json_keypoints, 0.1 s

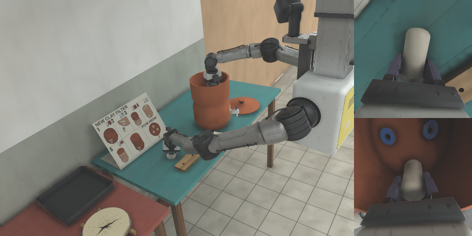R 698 -143 278, 0 1 -100, -40 -91 0, 47. L 736 241 32, 42 -21 -88, -70 -69 -17, 50. Base. Camera -348 1138 1086, 64 -58 -51, -73 -67 -14
{"right": {"points": [698.3, -143.9, 398.4, 711.7, -112.8, 278.6, 684.8, -173.7, 278.2]}, "left": {"points": [685.5, 265.4, 137.7, 711.7, 216.5, 25.8, 760.4, 264.9, 37.8]}, "base": [0.0, 0.0, 0.000]}

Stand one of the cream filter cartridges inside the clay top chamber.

{"right": {"points": [697.7, -147.5, 401.4, 723.2, -129.9, 281.3, 671.2, -165.2, 281.5]}, "left": {"points": [684.8, 264.5, 137.7, 713.9, 218.0, 26.6, 757.1, 260.9, 37.1]}}
